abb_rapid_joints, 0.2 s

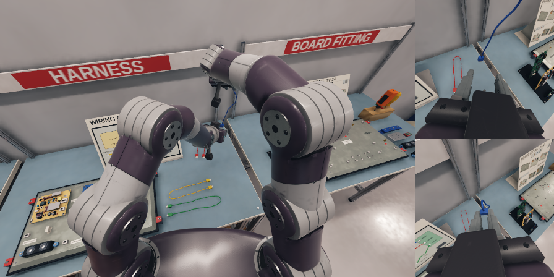R joints -23 28 -16 93 -44 49 56, 589 -91 474, 66 -29 -70, -26 -95 15, 17. L joints -28 22 23 102 11 -20 -7, 551 -59 266, 72 -32 -61, -40 -92 0, 50. Torso joints 806. Base. Camera 21 -1 828, 65 -1 -76, -1 -100 0
T_ROB_R: MoveAbsJ [-23.1,28.5,-16.5,92.9,-43.9,49.2,56.4], vmax, fine, tool0;
T_ROB_R: g_MoveTo 16.7;
T_ROB_L: MoveAbsJ [-28.4,22.2,23.2,102.1,10.8,-19.9,-7.3], vmax, fine, tool0;
T_ROB_L: g_MoveTo 50.0;
Set_torso [805.8];
Set_base [0.0,0.0,0.0];

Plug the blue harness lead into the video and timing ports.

T_ROB_R: MoveAbsJ [-23.1,28.5,-16.5,92.9,-43.9,49.1,56.4], vmax, fine, tool0;
T_ROB_R: g_MoveTo 0.0;
T_ROB_L: MoveAbsJ [-33.0,25.7,23.4,101.4,29.7,-31.6,-17.4], vmax, fine, tool0;
Set_base [0.1,0.0,0.0];
